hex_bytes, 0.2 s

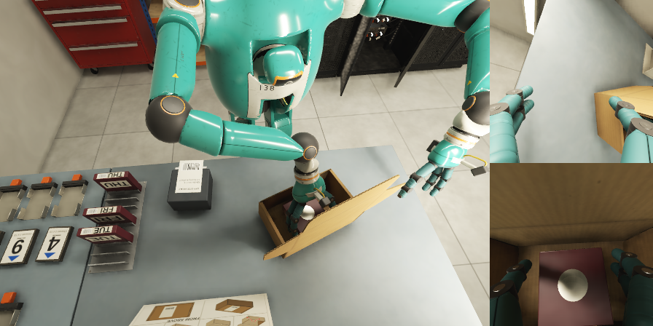R 173 661 220, 22 87 -45, -90 0 -43, 120, tips 0 -69 146, 12 68 147, -12 68 147. L 445 593 274, -27 86 -43, -87 -41 -27, 114, tips 0 66 145, 12 -65 147, -12 -65 146. Base. Camera 717, -3 85 53, 100 3 0

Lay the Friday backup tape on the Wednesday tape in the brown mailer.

85B8036718008008000D7800800800800800800800800800800800800800800800184800800800800800800800800800800800800
